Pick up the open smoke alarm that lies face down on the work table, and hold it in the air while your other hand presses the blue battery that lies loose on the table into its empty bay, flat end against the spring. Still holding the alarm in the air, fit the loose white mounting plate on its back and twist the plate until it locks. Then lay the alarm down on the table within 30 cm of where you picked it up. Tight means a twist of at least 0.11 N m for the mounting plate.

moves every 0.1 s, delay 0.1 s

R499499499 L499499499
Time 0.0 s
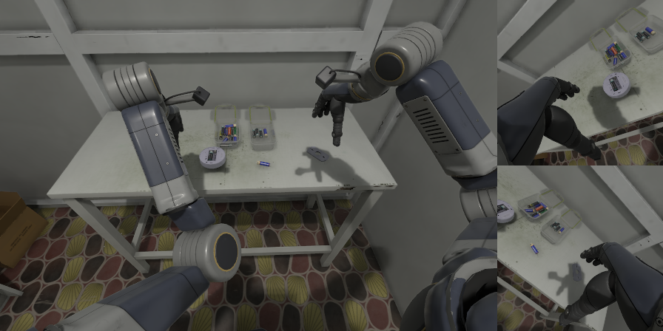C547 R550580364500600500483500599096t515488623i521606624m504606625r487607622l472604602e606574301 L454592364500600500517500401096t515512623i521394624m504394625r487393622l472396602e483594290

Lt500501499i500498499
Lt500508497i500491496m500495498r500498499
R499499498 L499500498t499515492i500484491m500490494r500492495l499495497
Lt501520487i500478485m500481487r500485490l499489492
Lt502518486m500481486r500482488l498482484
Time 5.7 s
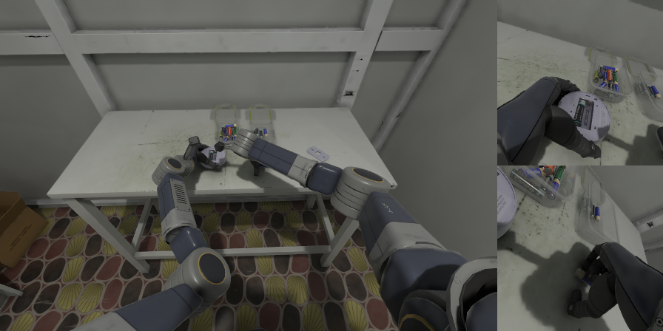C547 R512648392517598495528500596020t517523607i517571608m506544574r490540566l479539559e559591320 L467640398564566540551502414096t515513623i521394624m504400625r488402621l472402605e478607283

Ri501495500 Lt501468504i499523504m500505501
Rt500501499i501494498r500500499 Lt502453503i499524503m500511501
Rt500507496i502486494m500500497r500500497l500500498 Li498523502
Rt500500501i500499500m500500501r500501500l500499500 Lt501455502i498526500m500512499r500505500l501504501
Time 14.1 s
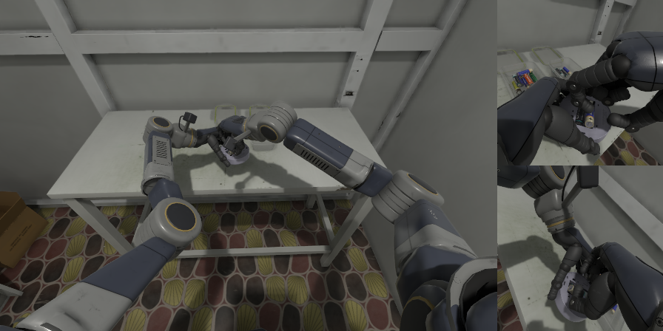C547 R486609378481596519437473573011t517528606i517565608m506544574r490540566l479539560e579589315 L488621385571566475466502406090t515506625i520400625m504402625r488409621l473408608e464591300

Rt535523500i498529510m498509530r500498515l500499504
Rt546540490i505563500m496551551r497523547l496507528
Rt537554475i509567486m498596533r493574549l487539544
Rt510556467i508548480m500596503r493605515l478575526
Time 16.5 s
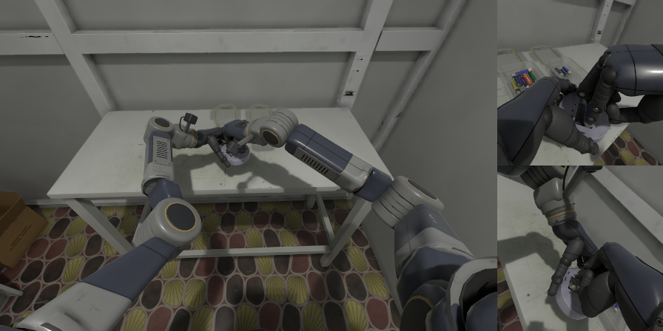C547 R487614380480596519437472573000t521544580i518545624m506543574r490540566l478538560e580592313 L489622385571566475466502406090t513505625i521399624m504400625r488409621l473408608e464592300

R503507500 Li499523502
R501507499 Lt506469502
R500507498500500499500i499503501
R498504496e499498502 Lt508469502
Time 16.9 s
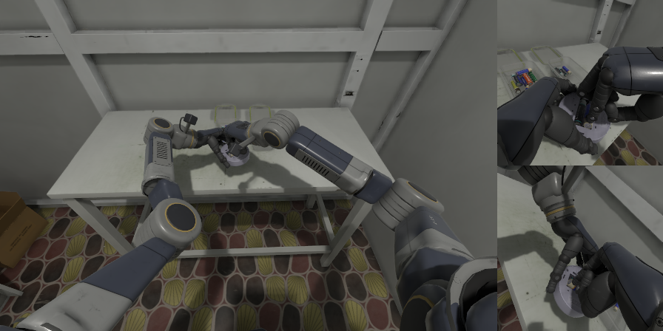C547 R488615381480596520437472573000t521544580i518545624m506543574r490540566l478538560e580593312 L488622385571566475466502406090t512505625i520399624m503400625r488409621l473408608e464592300

R496500494i499504501
R497497496i499504501
R498496497i499504501
R499500498i499505502 Lt507470502i500522502
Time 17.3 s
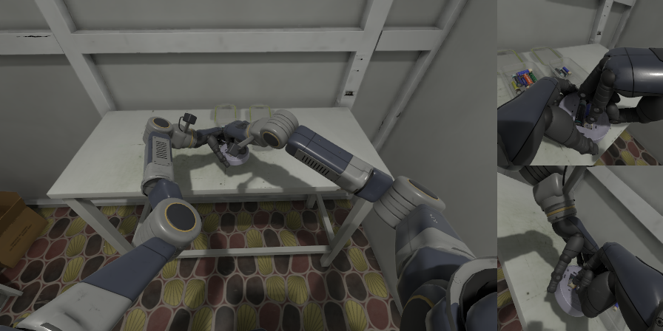C547 R488614380481596520437473573000t521544580i517547624m506543574r490540566l478538560e580591313 L488621385572566476466502406090t514505625i520400624m503401625r488409621l473408608e464591300

R500505499
R501508499i499504501
R501509499
R500511499i499504501 Lt505471503i500521502
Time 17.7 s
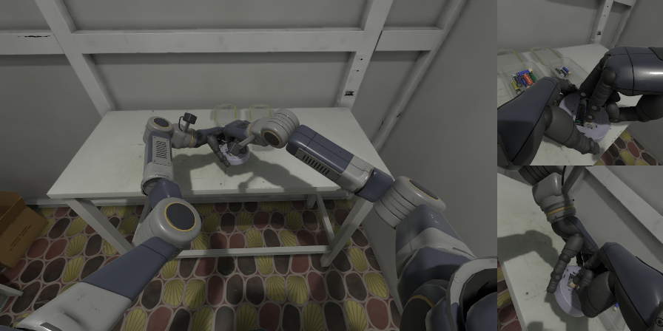C547 R488615380480596520437472573000t521544580i517549625m506543574r490540566l478538560e581592313 L488621385571566475466502406090t515505625i520399624m503401625r488409621l473408608e464591300

R500512499i499503501
R501513498i499506502
R501511498i499502501
Ri500499500 Lt504468502i500523502
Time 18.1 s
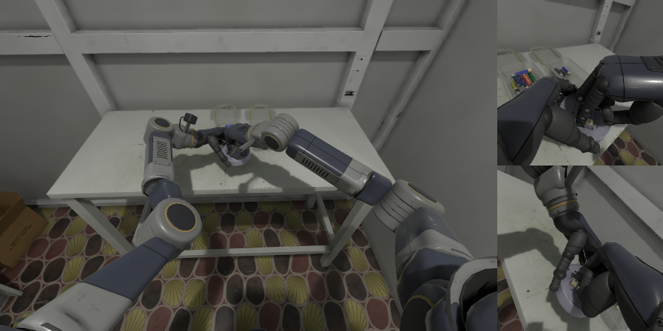C547 R488618381480596520437472573000t521544580i516556627m506543574r490540566l478538560e581594312 L489621385571566475466502406090t515505625i519400624m503401625r488409621l473408608e464592300

R501504499i500497499 Lt505466502m501513500
R500493499i501495499 Lt505464502i500524502
R500482499i501494498
R504476500499502500500i501492498e502486507 Lt502464501
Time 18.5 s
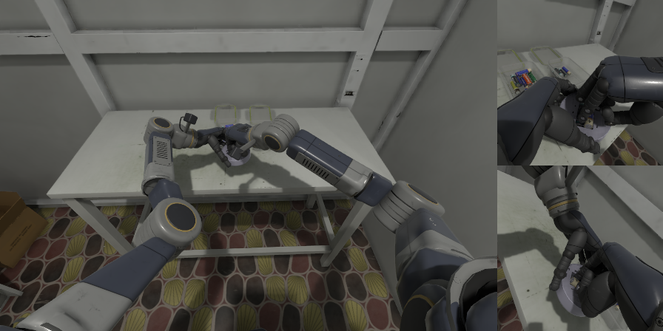C547 R489616381481596520437473573000t521544580i516556627m506543574r490540566l478538560e581592313 L489620385572565476466502406090t518505625i520399624m503401625r488409621l473408608e464591300

R509475502499505501500e505486505 Lt500464501i500525502
R518479506499509503500i501495499
R526484509498512504500i500498499 Lt499466501i501526502m501514500
R532487510498514505500
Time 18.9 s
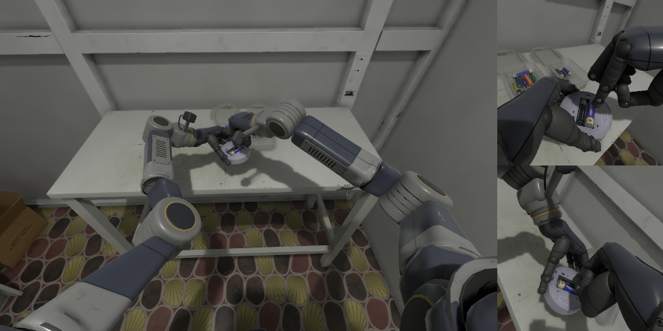C547 R495606383480596520446472579000t521544580i517548624m506543574r490540566l478538560e584589313 L488620385571566475466502406089t518503625i520399624m503401625r488409621l473408608e464591300

R531489510498514505500 Lt498467501i500525502
R519494505498509503500
hold
R499499499
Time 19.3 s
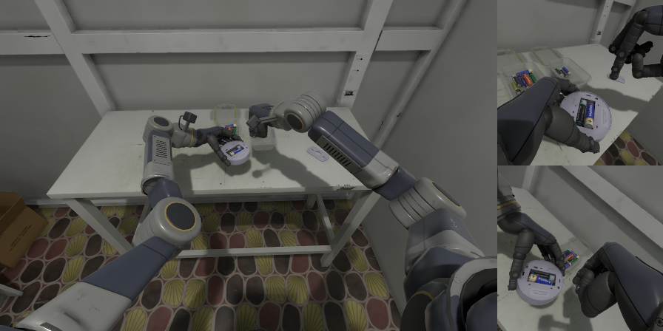C547 R505603387477595520461472588000t521544580i517548624m506543574r490540566l478538560e587590310 L488621385571566475466502406089t515504625i520399624m504401625r488409621l473408608e464591300

hold
Lt502468502i500524502
hold
R493500495501497499500e498496503
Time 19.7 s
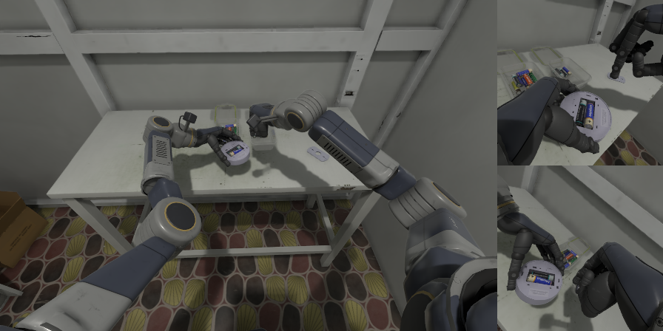C547 R505603387478595520461472588000t521544580i517548624m506543574r490540566l478538560e587590310 L488621385571566475466502406089t515504625i521399624m504401625r488409621l473408608e464591300

R482502491503492496500e495495505
R474502487504489495500e491496507 Lt502466502
R471502486504488495500e489497508
R471503486504488495500e490496508
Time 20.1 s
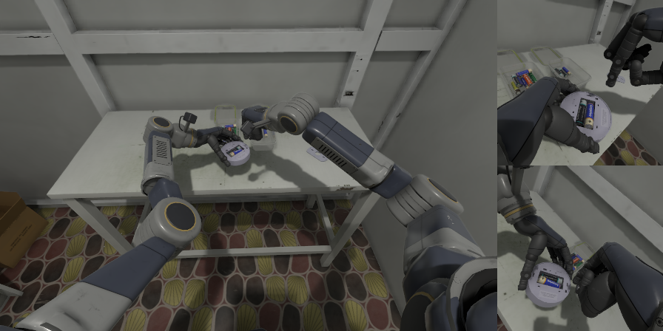C547 R497604383480596522449471581000t521544580i517548624m506543574r490540566l478538560e584588313 L488621385571566475466502406090t515504625i521399624m504401625r488409621l473408608e464591300

R472503487504488495500 Lt502464501i500526502
R478505489503490496500 Lt503462501
R489509494502495498500
R497511497
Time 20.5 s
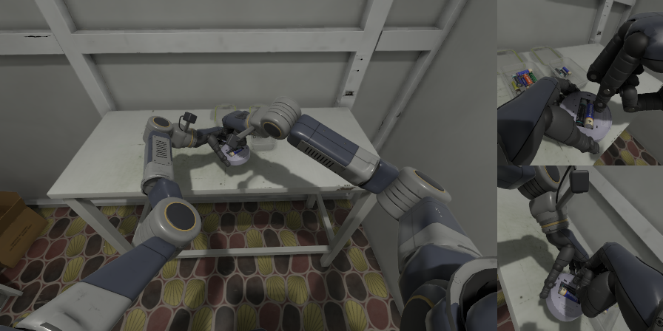C547 R487606379483596524435471570000t521544580i517548624m506543574r490540566l478538560e581587315 L488621385571566475466502406090t515504625i521399624m504400625r488409621l473408608e464591300

R499512498
R499512498
R499513498
R500511499
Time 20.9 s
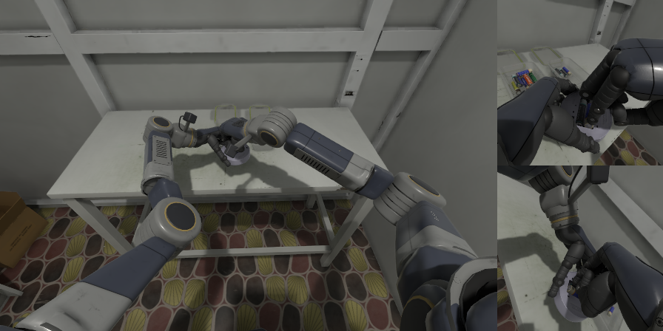C547 R486612378483596524435471570000t521544580i517548624m506543574r490540566l478538560e580591313 L488621385571566475466502406090t515504625i521399624m504400625r488409621l473408608e464591300

R501506500
R503504501
R504503501i499503501
R504503501
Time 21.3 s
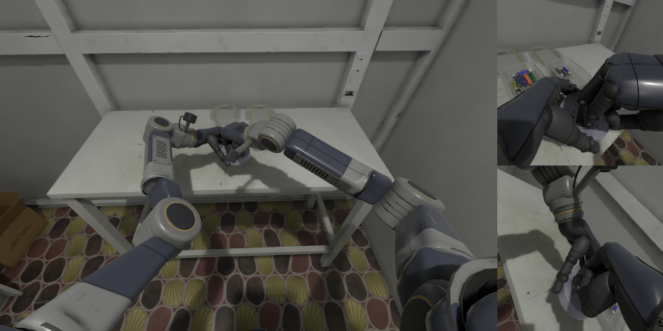C547 R487615379483596524435471570000t521544580i517548624m506543574r490540566l478538560e581592313 L488621385571566475466502406090t515504625i521399624m504400625r488409621l473408608e464591300

R504503502
R503504502 Li499528502m500516500
R503505502i500502501
R503506501
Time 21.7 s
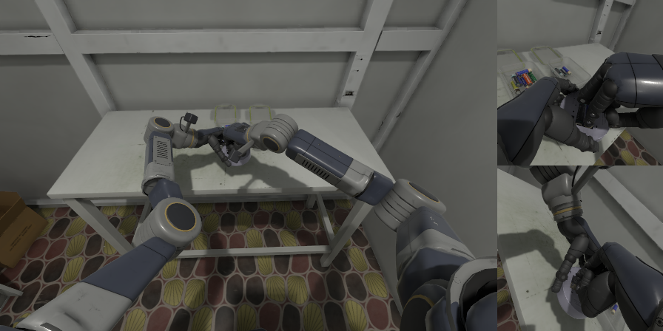C547 R488616379482595524435470570000t521544580i517548624m506543574r490540566l478538560e581593312 L489621385571566475466502406089t514502626i521399624m503400625r488409621l473408608e464591300

R503506501i500501500 Lm501517500
R502504500i500499499 Li500529502
R500501498
R499498497e499496503 Lt504463501
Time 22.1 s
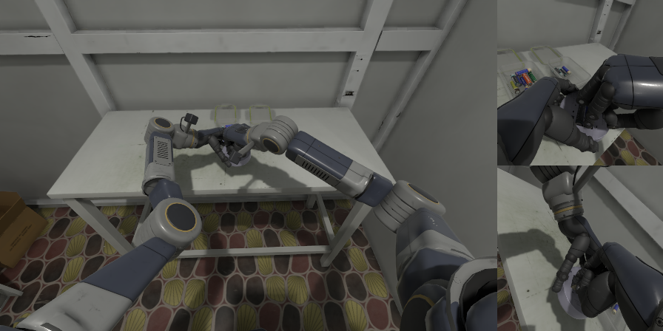C547 R488616379482595524435470570000t521544580i518547624m506543574r490540566l478538560e581593312 L489622385571566475466502406089t514503626i521399624m504400625r488409621l473408608e464592300

R500494498i499504501e500494504
R501495500i500499500e500496502
R502500501i499504501e500499500
R502505500i500498500 Lt502461500
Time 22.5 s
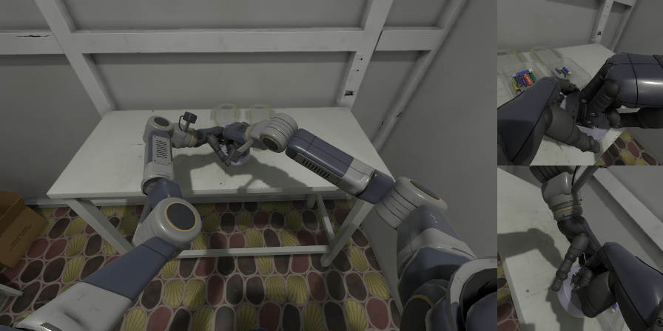C547 R488615379483596524435471570000t521544580i517549624m506543574r490540566l478538560e581592312 L488621385571566475466502406090t516504625i521399624m504400625r488409621l473408608e464591300

R501508500i500498499
R501509500
R502510500i500499499
R503512500i499502501 Lt506461500
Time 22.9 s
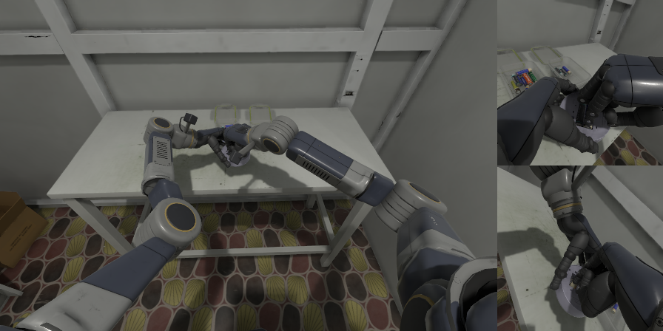C547 R488617380482595524435470570000t521544580i517548624m506543574r490540566l478538560e582593311 L489622384571566475466502406089t513503625i521399624m504400625r488409621l473408608e464592300

R503512500
R502510500i501496498 Lt507462500i499528501
R502509500i501496498 Lt509463501
R502501500
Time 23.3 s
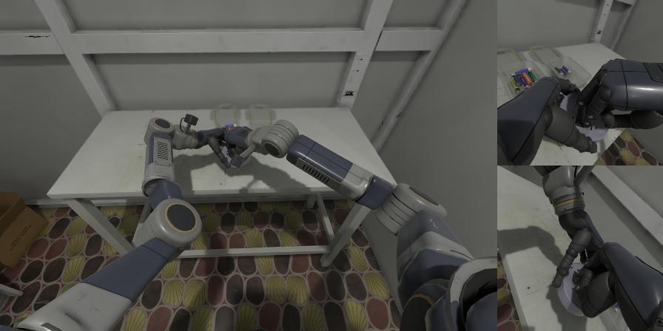C547 R488620380482595524435470570000t521544580i518547624m506543574r490540566l478538560e582595311 L489622384571566475466502406088t512502625i521399624m503400625r488409621l473408608e465592299

R501488499i500499500
R502478499499502500500i501494498
R505474500499503501500i500497499e503487506 Lt503463501i499527502m500515500
R512476503499506502500i500499500e506488503 Lt500463501i499526502m500514500
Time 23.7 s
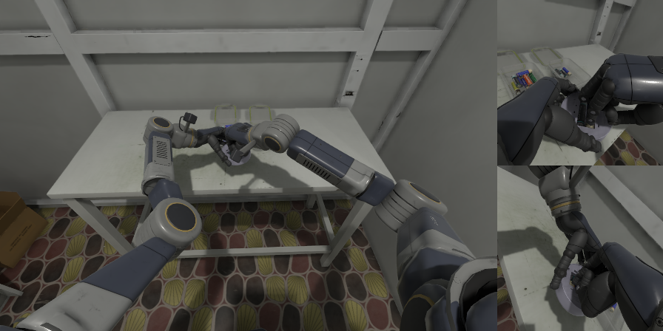C547 R490613380483596524436471571000t521544580i518543622m506543574r490540566l478538560e582591313 L488620385571566476466502406089t519504625i520400624m504401625r488409621l473408608e464591300

R522480507499510503500i499504502e509495498 Lt499464501
R529485509498513505500i499505502e511500494
R533487511497515506500 Lt498464501i501526502m501513500
R526491508498512504500
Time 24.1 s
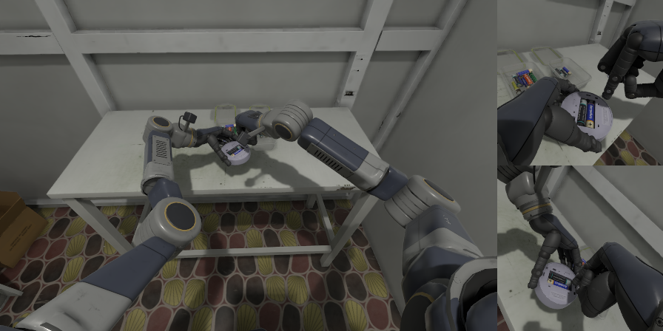C547 R500606384481595524450469581000t521544580i517546624m506543574r490540566l478538560e587590310 L488621385571566475466502406089t519504625i519399624m503401625r488409621l473408608e464591300

R512496503 Lt497464501
R502499500500501500500i500499500
R498499499
R498499499500500500500i500499500 Lt501463501m501515500
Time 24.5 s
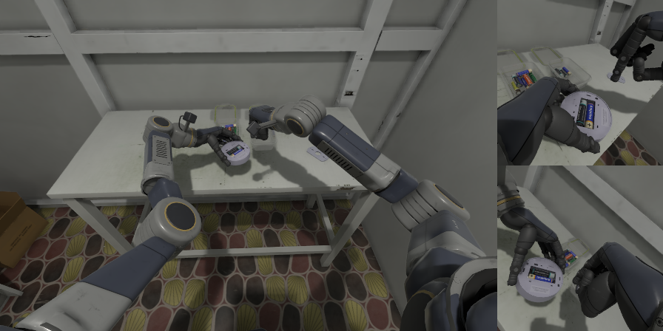C547 R505604386480595524458469585000t521544580i517548624m506543574r490540566l478538560e588590309 L488621385571566475466502406089t515504625i521399624m503401625r488409621l473408608e464591300

Rt500500502i499503501
Rt499498518i498518504
Rt497481538i497538504l500501500
Rt495458541i498545501
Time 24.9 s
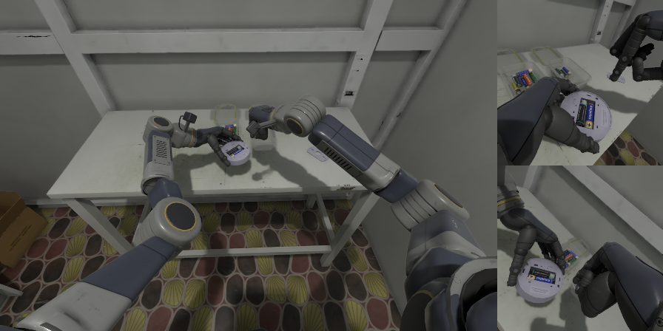C547 R505604386480595524458469585000t520544590i516556627m506543574r490540566l478538560e588590310 L488621385571566475466502406089t515504625i521399624m504400625r488409621l473408608e464591300

Rt496448526i500543496l501501500
Rt498462509l501500500
Rt499480499
Rt499492498
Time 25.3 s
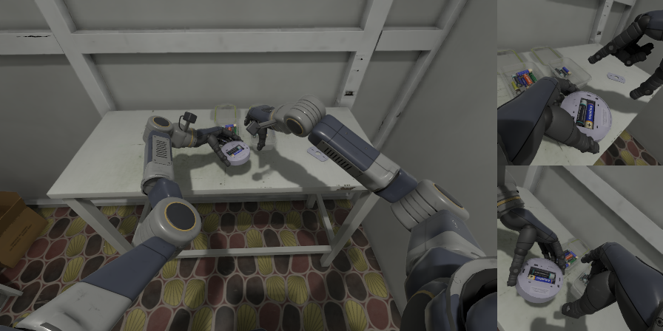C547 R505604386480595524458469585065t516493624i515603624m506543574r490540566l478539560e588590310 L488621385571566475466502406089t515504625i521399624m504400625r488409621l473408608e464591300

hold
hold
R513505502499507503500t500511501i499492501 L507497503500494500500
R527511507497514505500t501516500i500489501 L515497509499489501500
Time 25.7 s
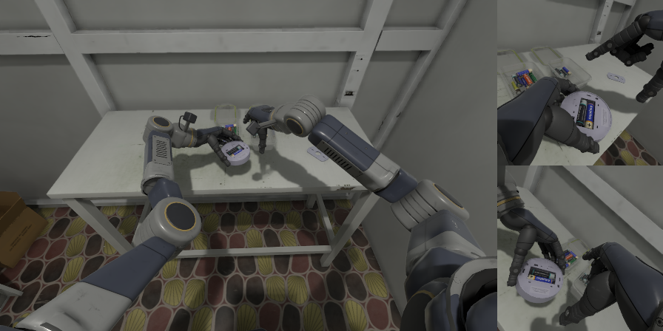C547 R505604386480595524459469586071t515488623i515605624m506543574r490540566l479539560e589592308 L489621385572566476467502406089t515504625i521399624m504400625r488409621l473408608e466592299

R533513508497517506500t501516498i500488501e506513487 L520497510499487501500
R533513508497517506500t500512492i500487492e505512487 L520496510499487501500
R532513508497517506500t500506493i500489489e503513488 L519497510499487501500t503463501i499527502
R531513509497517506500i500494493e501512490 L516497510500488501500
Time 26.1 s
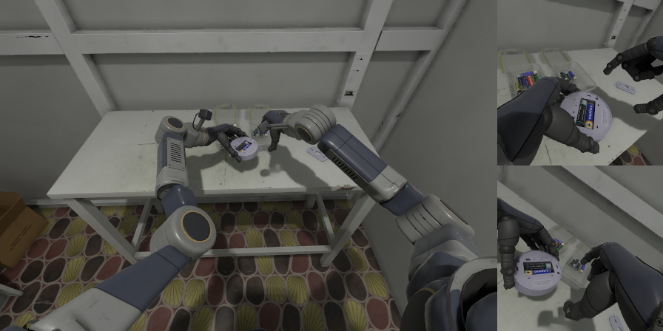C547 R519611390477594525485471595042t515508620i515587622m506543574r490540566l479539560e591598302 L497620391574566489486500401089t515504625i521399624m504400625r488409621l473408608e474594295

R531513509497517506500t500502497i500500499e500511491 L509498506500493501500
R531513509497517506500t500506497i500496501m500500499r500500499l500500499e499510491
R531513508497517506500t500501498i500499499m500501500r500499500l501500500e499509493
R531513508497517506500t500504499i501496499m500500499r500500499l500500499
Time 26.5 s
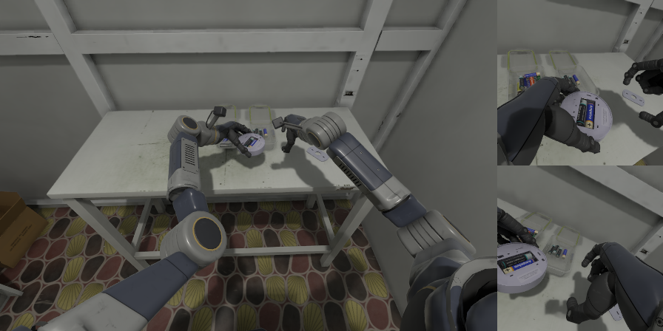C547 R533617395474593527512476596036t515512615i515582617m506543574r490540566l478539559e591603298 L501620394574567495494499400089t516504625i521399624m504401625r488409621l473408608e476594294

R531513508497517506500t500507500i501493499m500500497r500500497l501501498
R531512508497517506500t500510499i501490498l501500497
R531513508497517506500m500500497r500500497l501501497 Lt500462501
R531513509497517505500t500503499i500497499m500500497r500500497e498501501
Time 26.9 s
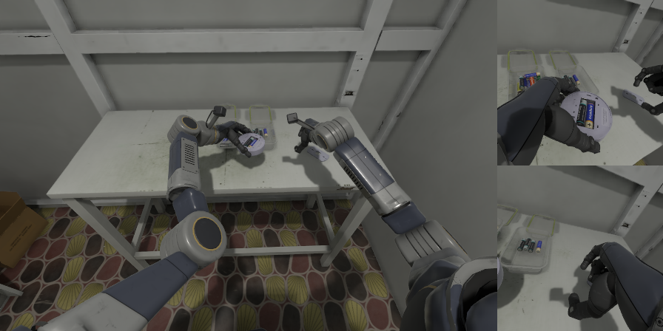C547 R548622399472592529539483591024t515519614i516574615m506544571r490540563l479539557e590606295 L501619393574567495494499400089t516504625i521399624m504401625r488409621l473408608e476593294

R530513509497517505500t500490500i499510500m500500504r500500502l500500502e498499502
R530514508497517506500i499511500m500500504r500501503l500499503e497500502
R529518507497516506500e496501502
R528521507497515505500r500500502l500500502
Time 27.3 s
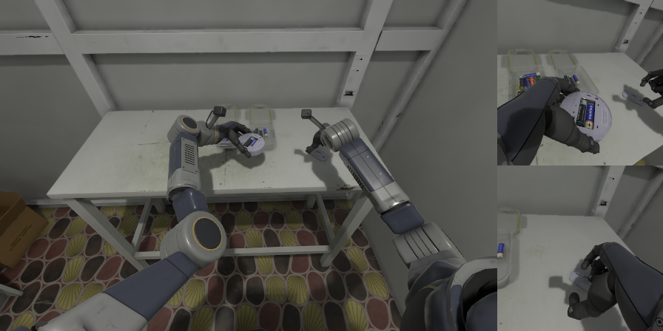C547 R561629403472591531562492578035t516513614i515581615m506543574r490540564l479539558e589606295 L501619393574567495494499400090t515504625i521399624m504401625r488409621l473408608e476594294

R526524507497514505500t499499500
R523524506498513504500
R513515503499508502500
R504504500
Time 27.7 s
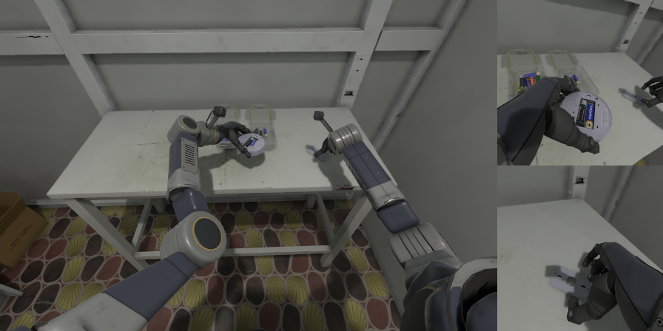C547 R572640407472590533576500565038t515511614i515583615m506544574r490540566l479539560e587608296 L501620393574567495494499400090t515504625i521399624m504401625r488409621l473408608e476594294

hold
hold
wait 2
R499497499
hold
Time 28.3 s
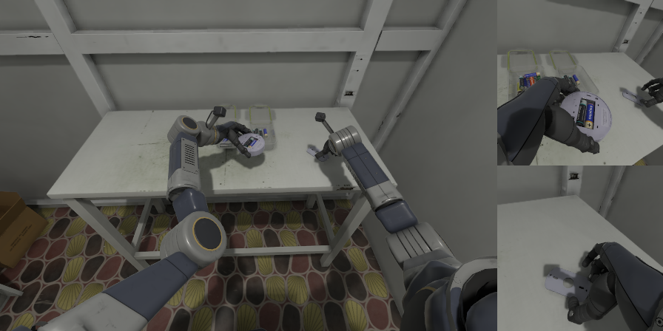C547 R573640407472590534577500564038t515511614i515583615m506544574r490540566l479539560e587607296 L501620393574567495494499400090t515504625i521399624m504401625r488409621l473408608e476594294

hold
hold
R500504498
R500509498
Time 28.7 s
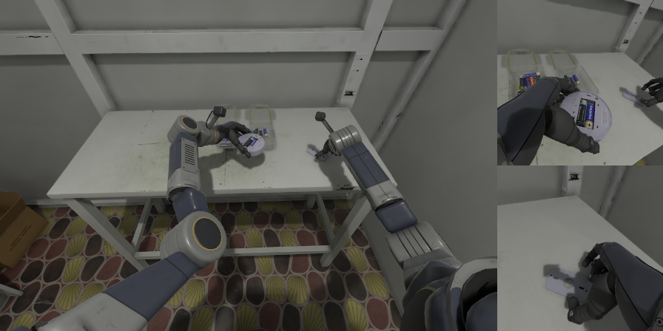C547 R572640407472590534577500564038t515511614i515583615m506544574r490540566l479539560e587608296 L501619393574567495494499400090t515504625i521399624m504401625r488409621l473408608e476594294

R500511498
R500510498
R500509497
R500506498t501503495i501496494
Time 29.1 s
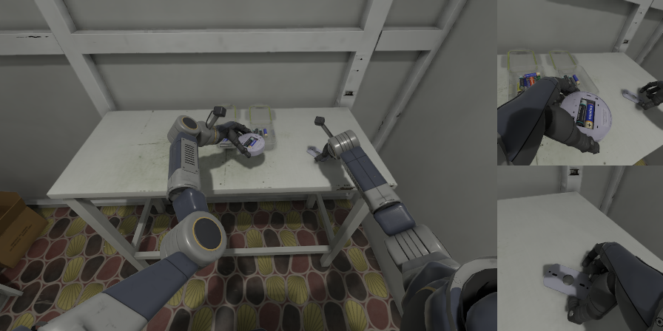C547 R573645406472590533577500564038t515511614i515583615m506544574r490540566l479539560e586609295 L501619393574567495494499400090t515504625i521399624m504401625r488409621l473408608e476594294

R499504499t501505493i500495493 Lt502461500i499528501m501515499
R498503500t501505494i500495494
R498502500t501504497i501496498
R498502500t501505499i501496500
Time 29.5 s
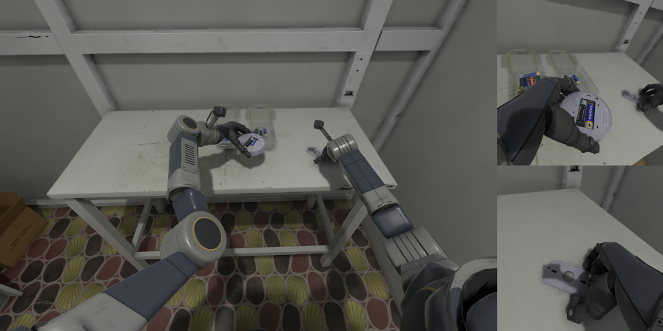C547 R573647407472590533577500564030t516516607i516578608m506544574r490540566l479539560e585610295 L501619393574567495494499400089t515504625i520400624m504401625r488409621l473408608e476594294

Rt501505499i501495500 Lt502464501i499526502m501514500
Rt500502500i500499500 Lt502466502i499525502m500513500
Rt500503499i500496498m500500499r500500499l500500499 Lt502467502i500524502
Rt500504499i500495498m500500498r500500498l500500498 Lt501468502
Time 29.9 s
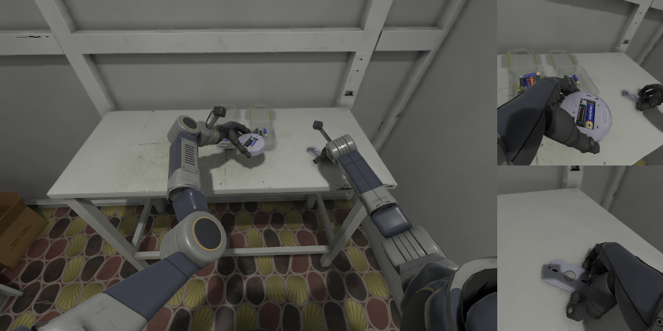C547 R572648407472590534577500564027t516518607i517576608m506544574r490540566l479539560e585610295 L501619393574567495494499400089t515505625i520400624m504401625r488409621l473408608e476594294

Rm500500497r500500497l500500497 Lt501466502m501513500
Rt500505499i501494499m500500497r500500497 Lt501465502
Rt500506499m500500497r500500497l501500498
R499494499i501493498m500500497l501501498e503496503
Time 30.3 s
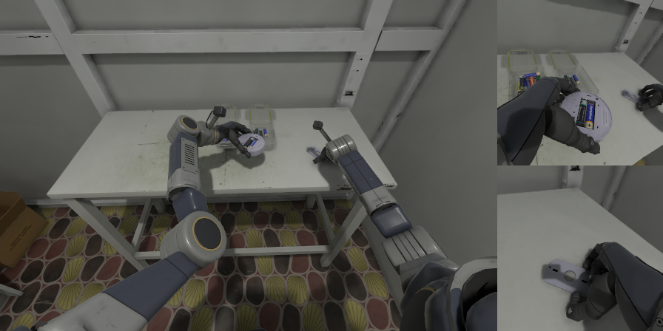C547 R572648407472590534577500564027t516518607i516576608m506544571r490540563l478539557e585610295 L501619393574567495494499400090t515505625i521400624m504401625r488409621l473408608e476594294

R498489499500499500500t500507498i501492498m500500497r500501498l501501498e504495503 Lt501464502i499525502
R493481498500497500500e504494503
R486474496500494500500t500509498i501491498m500500497r500501498l500500498 Lt501463501i499526502
R481469495500490500500 Lt502462501m501514500
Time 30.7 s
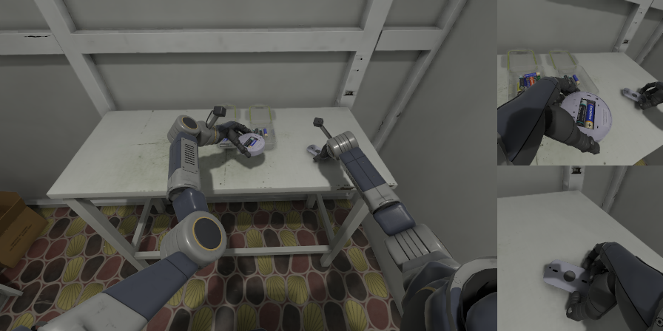C547 R570642406471590532575500566027t517518607i516576608m506544567r490541560l479540555e587608296 L501619393574567495494499400090t515505625i521399624m504401625r488409621l473408608e476593294

R477466495500488500500t500510497i502489496m500500497r499501497l500500498 Lt502460501i499527502m501515500
R475465495500488500500
R474466495500487500500e504487509 Lt501461501
R473469495500486500500m500501498r500501498l500501499e504486510
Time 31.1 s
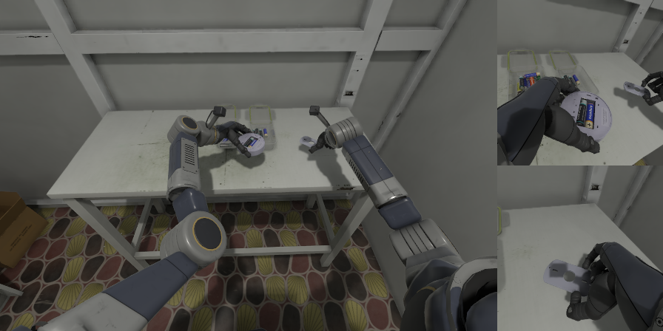C547 R560628405466590527562500578027t517518607i517576608m506544564r490542558l479540553e589604299 L501619393574567495494499400090t515504625i521399624m504400625r488409621l473408608e476593294

R471473494500486500500e502488510 Lt502460500i499528501
R469477494500485500500e499490510
R468481494500484500500e497491509
R466485494500483501500e496492509
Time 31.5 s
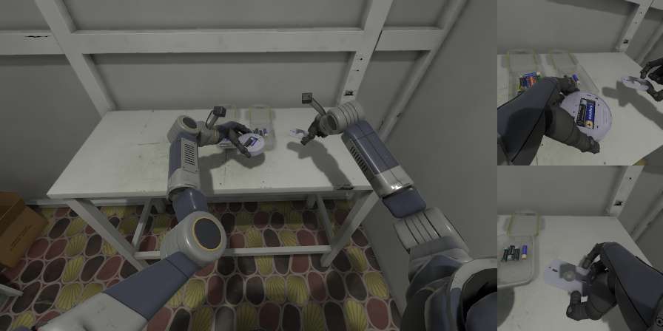C547 R548617402461590519543500590027t517518607i517576608m506545563r490542556l478541552e589599302 L501619393574567495494499400089t515504625i521399624m504400625r488409621l473408608e476593294

R464489493500483501500e495493510 Lt501462501
R463491493500482500500
R463492493501482500500 Lt501463501i499527502
R464493493501482500500
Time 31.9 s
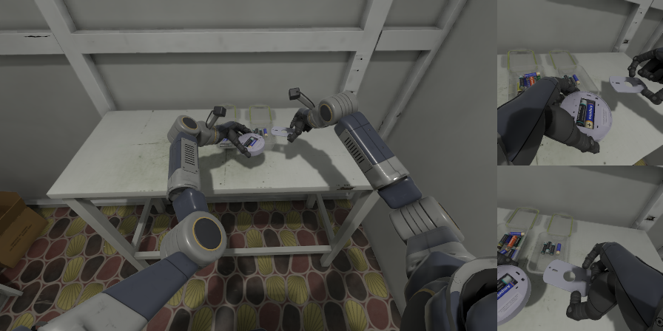C547 R532613399457590507518500598027t517518607i517576608m506545563r490542556l478541552e586596307 L501619393574567495494499400090t515504625i521399624m504401625r488409621l473408608e476593294

R465494494500482500500
R466497494500483500500
R466501493500484500500e488494510
R467504493500485500500e487494510
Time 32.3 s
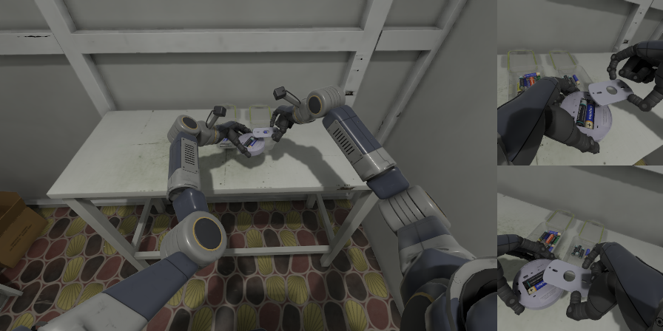C547 R517612397457590496491500600027t517518607i517576608m506545563r490542556l478541552e581594311 L501619393574567495494499400090t515504625i521399624m504401625r488409621l473408608e476593294

R471505494500486500500
R482503496500491501500
hold
hold
